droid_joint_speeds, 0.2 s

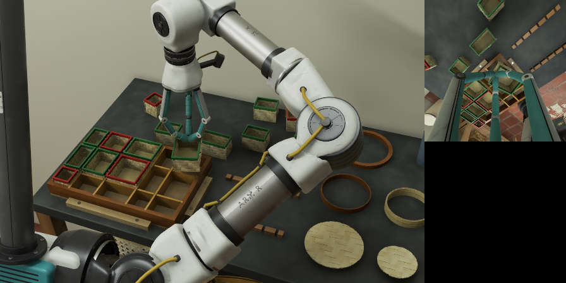R joints 150 45 -101 101 -60 101 45, 524 -145 107, 1 0 -100, -98 -21 -1, 0, tips 0 -8 199, 4 3 198, -4 3 199. Torso joints 108. Base. Camera -355 -498 920, 71 24 -66, 29 -96 -4

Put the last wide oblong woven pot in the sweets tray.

[0.15, 0.15, -0.08, 0.43, 0.12, -0.17, 0.95, 0.96, 0.000, 0.000, 0.000, 0.000, 0.000, 0.000, 0.000, 0.000, 0.000, 0.002, 0.000, 0.000, 0.00]
